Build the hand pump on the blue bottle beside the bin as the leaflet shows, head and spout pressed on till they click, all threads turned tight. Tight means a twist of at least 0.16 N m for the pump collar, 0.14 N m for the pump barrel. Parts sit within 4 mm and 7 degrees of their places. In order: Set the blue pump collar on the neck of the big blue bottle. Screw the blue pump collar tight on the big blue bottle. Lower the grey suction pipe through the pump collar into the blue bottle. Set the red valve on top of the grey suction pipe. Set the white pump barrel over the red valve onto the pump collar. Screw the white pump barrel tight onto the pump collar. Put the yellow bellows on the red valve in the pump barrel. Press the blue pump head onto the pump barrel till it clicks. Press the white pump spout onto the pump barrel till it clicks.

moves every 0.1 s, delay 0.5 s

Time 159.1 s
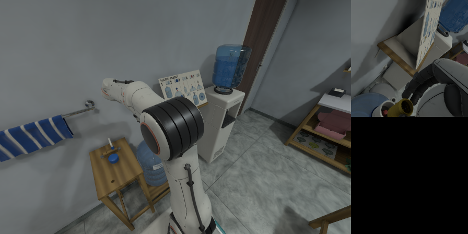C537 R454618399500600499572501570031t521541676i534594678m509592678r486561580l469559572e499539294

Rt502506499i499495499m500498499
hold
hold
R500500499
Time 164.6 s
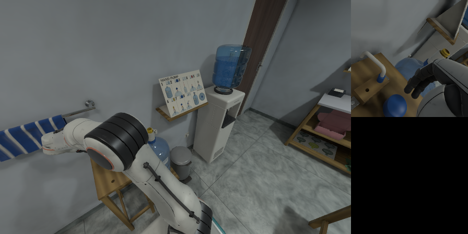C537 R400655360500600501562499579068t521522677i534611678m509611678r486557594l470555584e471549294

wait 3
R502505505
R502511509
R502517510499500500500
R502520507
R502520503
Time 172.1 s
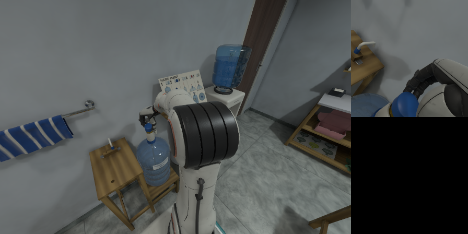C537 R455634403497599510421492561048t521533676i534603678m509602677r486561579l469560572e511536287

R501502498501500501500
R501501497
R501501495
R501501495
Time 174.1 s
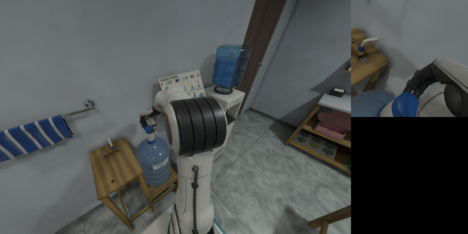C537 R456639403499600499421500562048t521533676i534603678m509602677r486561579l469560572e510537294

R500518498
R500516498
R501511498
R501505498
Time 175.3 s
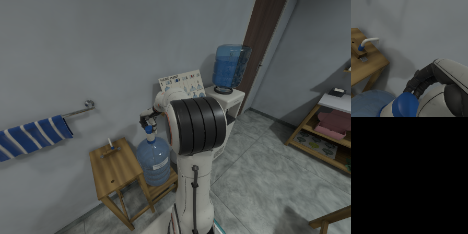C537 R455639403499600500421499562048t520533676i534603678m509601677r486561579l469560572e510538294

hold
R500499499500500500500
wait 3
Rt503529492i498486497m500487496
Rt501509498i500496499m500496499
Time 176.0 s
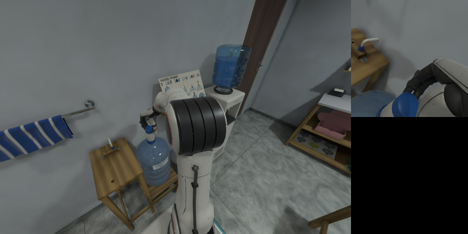C537 R455639403498600500421499562048t520533676i534603678m509601677r486561579l469560572e510538294

Rt500499500i500501500m500501500
Rt500499500i500501500m500501500r501500500l499500500
Rt500499500i500502500m500502500
Rt500499500i500502500m500502500
Rt501497500i500504500m500504500r499500500l501500500
Rt501497500i500503500l501500500
R501498500t501494500i500503500m500504500r499499502l501500502
R501492499500500499500t501493500i500503500m500505500r500496504l501499503
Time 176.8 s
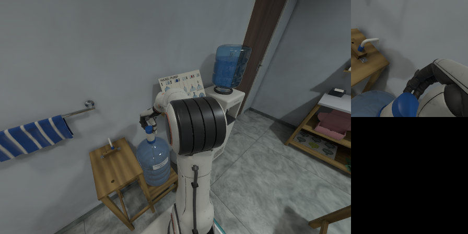C537 R455639403498600500421499562053t519530676i534605678m508603677r486561579l468560572e510538294

R501485499t501495500m500503500r500497509l502497507
R500478499r500499506l502497509
R500477499r500500504l501498507
R500485499r500500503l500500504
Rr500500503l500500503
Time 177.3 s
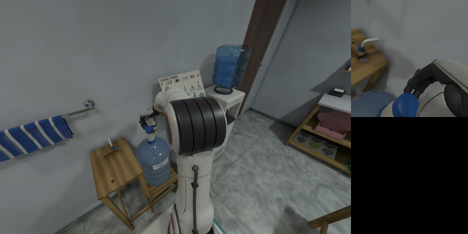C537 R455639403499600500421499562062t520525676i534609678m509608677r486560580l468560573e510537293

Rr500500503
Rr500500503
Rl501499501
Rt500496502i498507502m500492497r500500502
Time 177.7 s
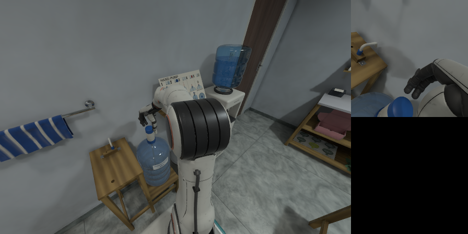C537 R455631403499600500421500562068t521522676i534611678m509611677r486558588l470556581e510537291

Rt500484502i495519502m498475482
Rt500472501i493528501m499458456
Rt500469498i492524498m501461437r500500501
Rt500478497i492518496m502478450
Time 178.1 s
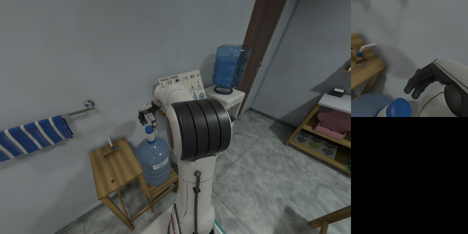C537 R455630403499600500421500562068t521521676i534611678m509611677r486557592l469556584e510537291

hold
Rm500499492
Rm500500497
hold
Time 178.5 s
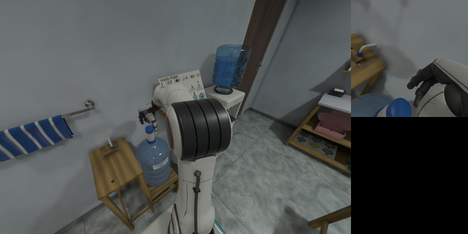C537 R455630403499600500421500562084t521500678i528636680m507575646r486557593l470555585e510537291

hold
hold
hold
hold
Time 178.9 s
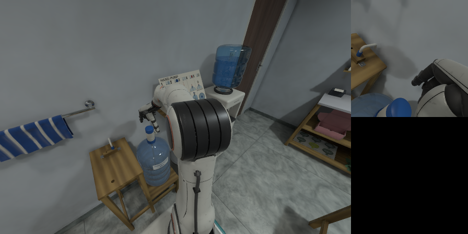C537 R455630403499600500421500562098t521484675i522646677m509562607r486557594l470555585e510537291

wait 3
R501485500t500509501i500496501
R500471499500499500500t500515501i500490501
R493461497500495500500t500516501i500488501
R484464495501489500500t500513500i500490499
R468488491502478501500t500513500i500491499
R454516486502469501500t500514500i500489500
R448531484502465501500t500514500i500487500
R448531484503464502500t500512500i500487500
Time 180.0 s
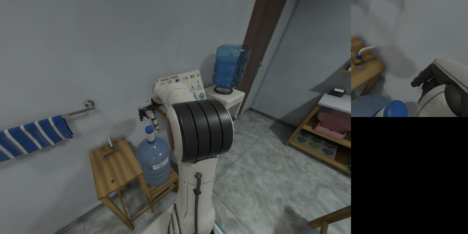C537 R455622402499600500420500560083t521496676i522638679m509562606r486557594l470555585e511537289

R448531484503464503500t500510500i500488500
R448531484503464503500t500509500i500488500
R448531484502465503500t500509500i500488500
R449530484502465503500t500509500i500488500
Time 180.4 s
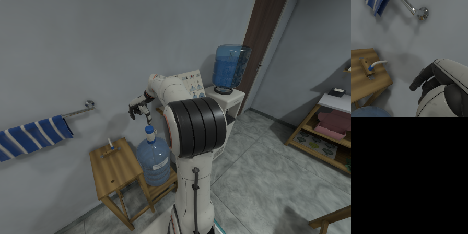C537 R442618399499600503406498535063t521510676i522627678m509562606r486557594l470555585e508538294

R451530484503466503500t500509500i499488500
R453528485503468503500t500509500i499488500
R461523488502473502500t500510500i500488500
R471518491501480501500t500510500i500494500
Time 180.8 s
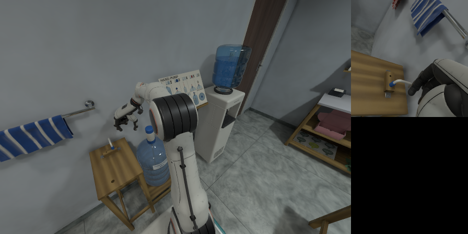C537 R417633392494600507403496474039t521525676i522609678m509562606r486557594l470555585e494547314

R486509495500490501500t500499500
R496502498500497501500t501509498i502488497m500500498r500500498l500500498
Rt500501500i500498500m500501500r499500500l500501500
Rt501505499i501494499m500500499l500500499
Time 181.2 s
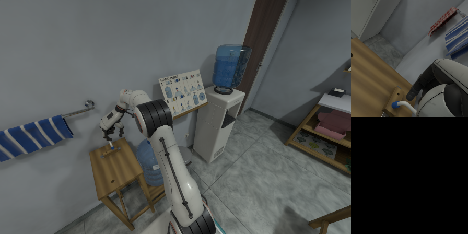C537 R398644386489599507424496435023t521534677i521596678m509562606r486557594l470555585e483557324

Rt501516495i502486495m500500497r500501498l500501498
Rt500499500i500501500m500500501r500500501l501500500
R502499500t499497502i498507502
Ri498513504l500499502
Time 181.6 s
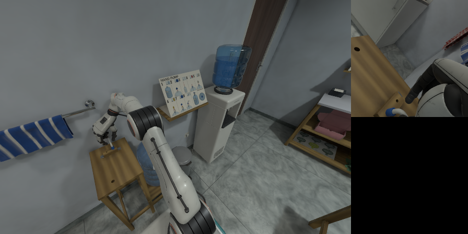C537 R390649384487599506438497422013t521541676i522588678m509562605r486557593l470555584e475565329

R502498500
hold
R501499500l501500500
hold
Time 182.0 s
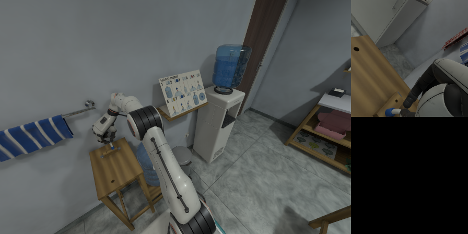C537 R390649384487599506438496422000t522551674i523579676m509562604r486557593l470556583e475565329

R501502499
R501507499501500501500
R501511499
R501514499
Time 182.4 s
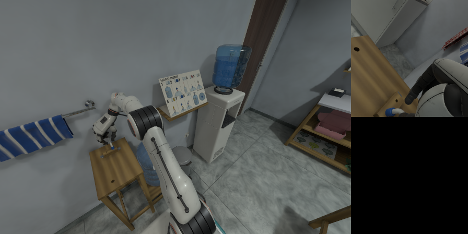C537 R390649384487599506438496422009t521545677i522588678m509562606r486557594l469555585e476564329

R500514499
R501513499
R501510499
R501505500
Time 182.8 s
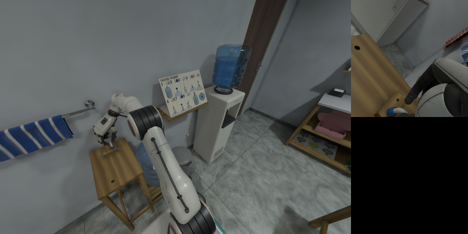C537 R390651384486599507438497422009t521545677i522588678m509562606r486557594l470555585e476564329

R501501500
hold
Rt500504500i500497500
Rt500506500i500494500
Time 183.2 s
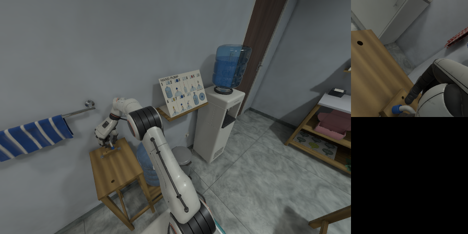C537 R390658384486599507438497422009t521545677i522588678m509562606r486557594l470555585e475566329

Rt500506500
Rt500506500i501494500
Rt500505500i501494500
Rt500505500i501494500
Rt500503498i500496498m500500499r500500499l500500499
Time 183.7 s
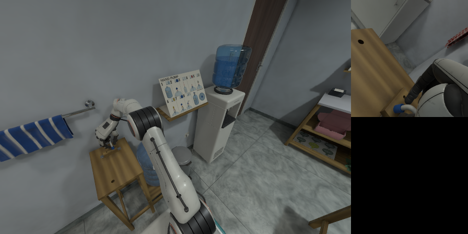C537 R390659384486599507438497422008t521545677i522587678m509562606r486557594l470555585e475566330

Rt501507497i501493497m500499495r500500496l500500497
Rl501500496
Rt501509498i501492498m500500495r500500496l501501496
Rm500500495r500500496l501501496
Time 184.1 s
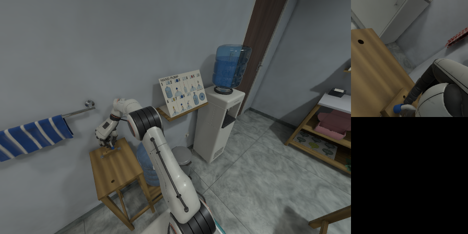C537 R390659384486599507438497422000t521552677i523581679m509562606r486557594l470555585e475566330

hold
Rm500500496r500501496l501501497
Rm500500496r500501496l500501497
R501495499
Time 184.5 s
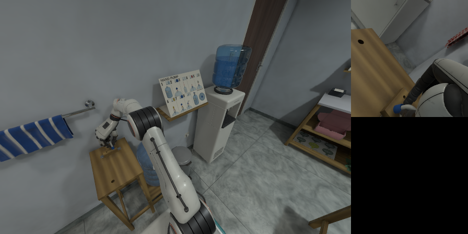C537 R390659384486599507438497422000t521552676i523580678m509562602r486557591l470555582e475566330

R501490499m500501496r500501497l500501497
R501484500
R503481501
R513481503501507500500m500500499r500502499
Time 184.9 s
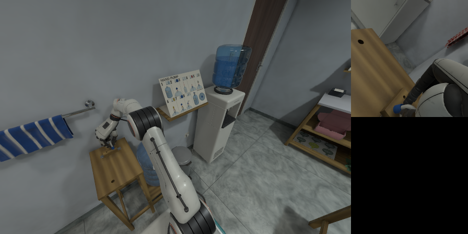C537 R390659384486599507438497422000t521553677i523580679m509562597r486557587l470557578e475566330

R525482506501515501500
R538478510502522501500
R547473513502527501500
R551469514503530501500
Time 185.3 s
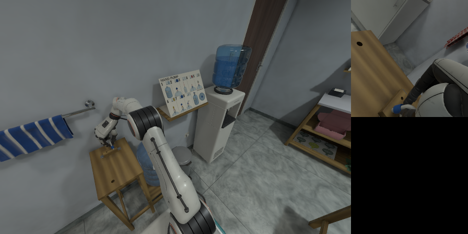C537 R390654384486599507438497422000t521553677i523580679m509563592r486558583l469558574e476564329

R552469515503531501500
R553469515503532500500
R554469516503532500500
R551470515503531500500
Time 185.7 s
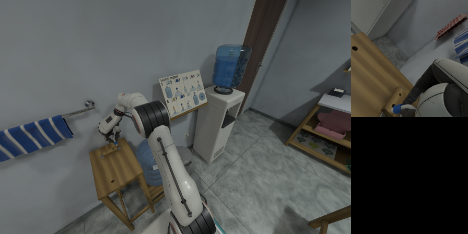C537 R400647387487599511423497436000t521553677i523580679m509563592r486560582l469558574e485555322

R552469515503532500500
R553468516504532500500
R553469517504532499500
R551476516503531499500
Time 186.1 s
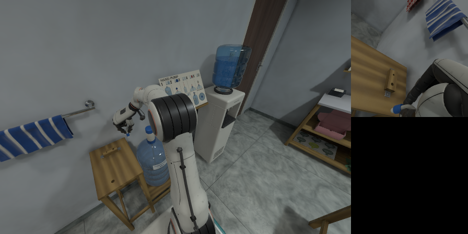C537 R423634394493598519402497478000t521553677i523580679m509563592r486560582l469558574e501541305

R548486516503530499500
R529516510502518498500
R510543504502506498500
R501548501501501498500
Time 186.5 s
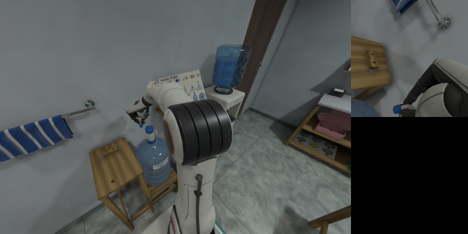C537 R446621402501597524404495526000t521553677i523580679m509563592r486560582l469558574e510536287

R500536499
R499519499
R500507499
hold
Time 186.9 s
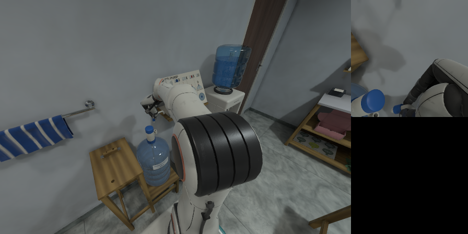C536 R465617408510596524422493562000t521553677i523580679m509563592r486560582l469558574e513536278

hold
hold
hold
R499500499
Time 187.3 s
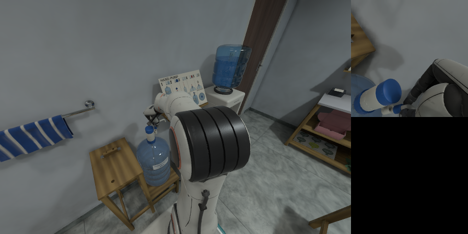C537 R465633408512596525422494563000t521553677i523580679m509563592r486560582l469558574e512536282

hold
hold
R500499500
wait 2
R498501500501500499500
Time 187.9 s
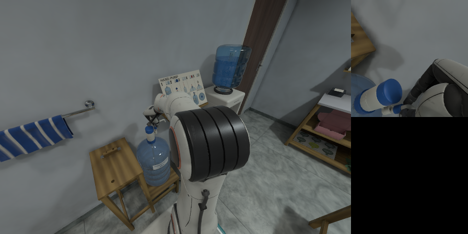C537 R465633408512596525422494562000t521553677i523580679m509563592r486560582l469558574e512536282

R496502501
R497503502501500499500
R500503504
R500504504
R500504503
R501503500
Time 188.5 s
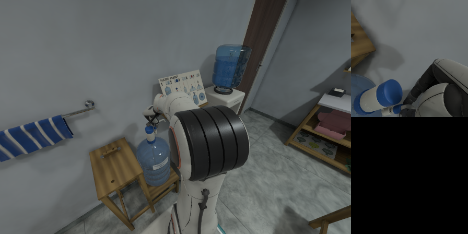C537 R464634408513596526422494562000t521553677i523580679m509563592r486560582l469558574e512536282

R501502499
hold
R500500499
hold
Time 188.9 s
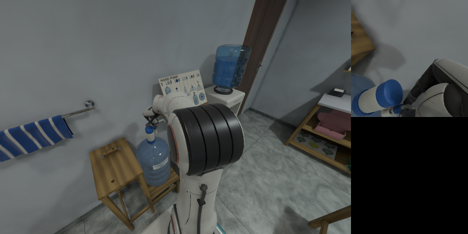C537 R464635410514596526422494562000t521553677i523580679m509563592r486560582l469558574e512536284

hold
R501503499
R501507499
R500510499
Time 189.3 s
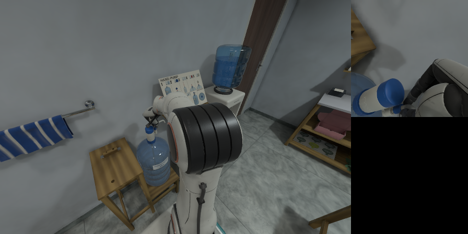C537 R464637410514596526422494562000t521553677i523580679m509563592r486560582l469558574e511536285

R500510499
R501510499
R501513499
R500516499t503507498
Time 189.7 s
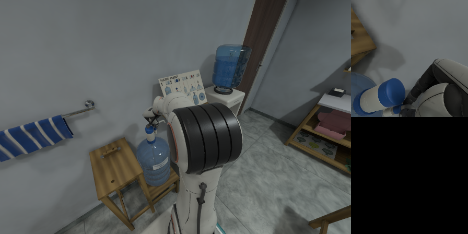C537 R464638410514596526422494562000t521553677i523580679m509563592r486560582l469558574e511536285

R500519499t501508498
R501519499
R501517499
R501511499
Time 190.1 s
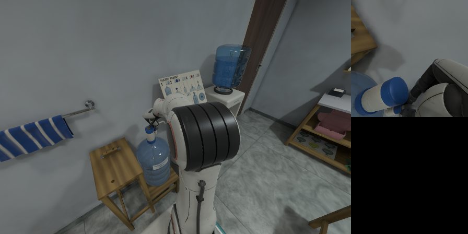C536 R464640410513595527422493562000t520553677i523579679m509563592r486560582l469558574e511536286

R501504499
R501499499
R501496499
R500496499
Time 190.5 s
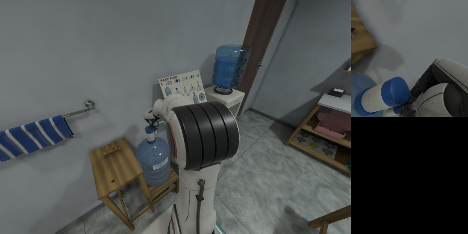C536 R463640411513595528422492562000t520553677i523579678m509563592r486560582l469558574e511536287

R500496499t501507498
hold
hold
R501498499t501506498i501494498
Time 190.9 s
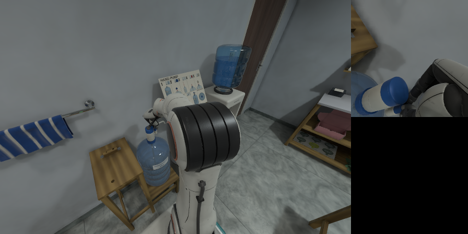C537 R464639410513596526422494562000t520553677i523580679m509563592r486560582l469558574e511536286

R501497499t500502499i500498499
R500486499t500499500i500501500
R501473499
R503467495499500501500t500499500i500501500
R508467490497500502500t500499500i500502500
R517471480493499503500t500495500i499506500m500498504r500498503l500498503
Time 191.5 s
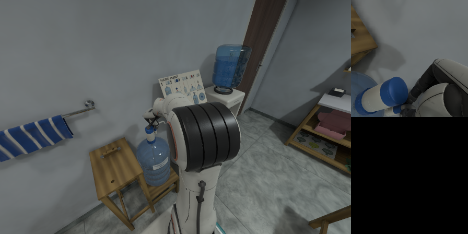C537 R464639410514596526422494562000t520553677i523580679m509563592r486560582l469558574e511536286

R526472470489499505500t501490500i499511500m500498506r500496505l500498505
R531475465487500506500t501486500i499515500m500500505r500498509l500499504
R531476464486500506500t501483500i499517500m500500503l500500502
R526480469487500505500t500483500i499517500m500500503l501500502
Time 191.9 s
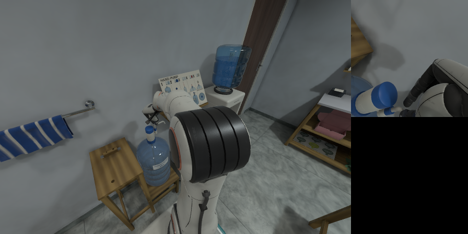C537 R465628408513596526422494562000t520551677i523581679m509563592r486560582l469558574e512536282

R520485476490500503500m500500503r500500503l501500502
R511492487493500501500m500500503r500500503l500500502
Rm499500506l500500502
R501501500l500500502
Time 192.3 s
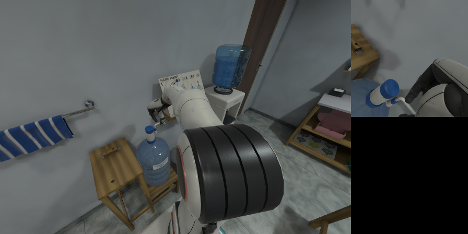C537 R475616395504599512422496562017t521540677i522593679m509562598r486557589l469556578e515536271

Rl500500502
Rl500500502
hold
R500501500l501499502
